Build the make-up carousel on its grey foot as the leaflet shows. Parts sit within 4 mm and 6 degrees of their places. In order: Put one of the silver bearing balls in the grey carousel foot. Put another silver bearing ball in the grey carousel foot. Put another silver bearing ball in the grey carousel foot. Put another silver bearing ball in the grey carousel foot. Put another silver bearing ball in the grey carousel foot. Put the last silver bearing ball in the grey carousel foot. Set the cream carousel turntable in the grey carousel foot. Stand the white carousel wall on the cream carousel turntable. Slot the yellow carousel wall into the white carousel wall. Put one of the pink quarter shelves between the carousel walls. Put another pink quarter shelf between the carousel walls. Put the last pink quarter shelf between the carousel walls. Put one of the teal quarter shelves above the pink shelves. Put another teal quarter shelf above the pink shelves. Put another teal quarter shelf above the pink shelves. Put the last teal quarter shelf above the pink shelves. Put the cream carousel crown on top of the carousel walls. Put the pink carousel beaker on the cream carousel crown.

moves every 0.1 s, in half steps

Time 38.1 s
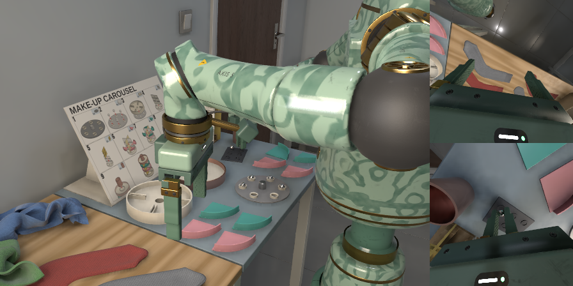C523 R527657615500600500556501417014e591576592 L492591393501600501474501403110e542530341

R486476430500500500500
R481488399
R480496382500500500500
R484498376e496528477
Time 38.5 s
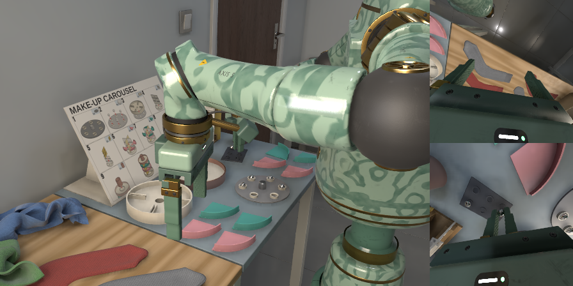C523 R523654595500600501556501417014e593577592 L492591393501600501474501403110e542530341

R493500373
R503502375
R511502376
R521502375500500500500
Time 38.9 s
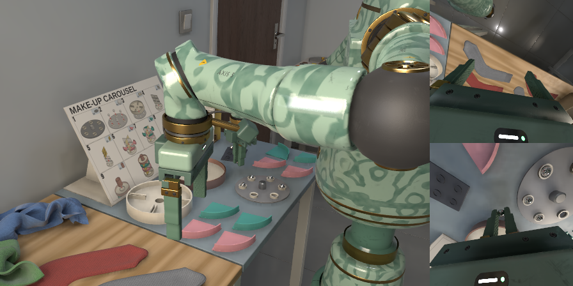C523 R523654567500600501557501418014e591584586 L492591393501600501474501403110e542530341

R528502377
R534502380
R535502385
R528502404
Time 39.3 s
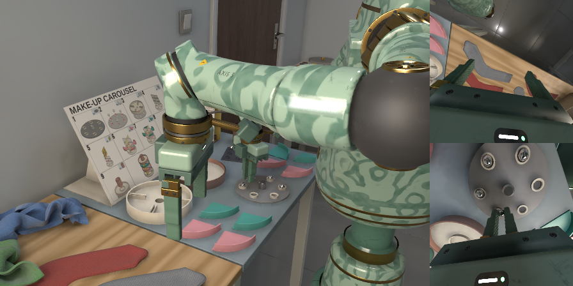C523 R530655541500600501557501418014e591590579 L492591393501600501474501403110e542530341

R520502429
R512502463
R505500488498500501500
hold
